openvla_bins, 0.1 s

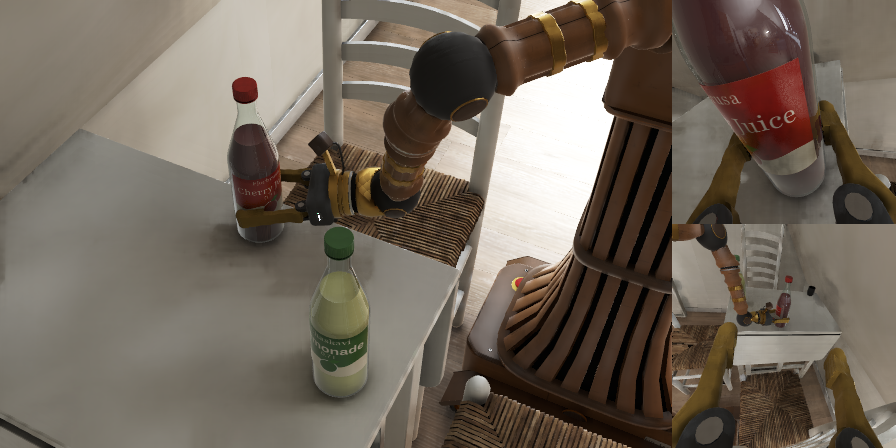R 190 -496 1184, -61 76 -23, -74 -44 51, 100. L -121 -40 1179, -98 3 19, 11 -73 67, 72. Camera 1684, -1 -68 -74

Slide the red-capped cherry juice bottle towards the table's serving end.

128 128 128 128 128 128 255 128 126 126 128 128 128 159
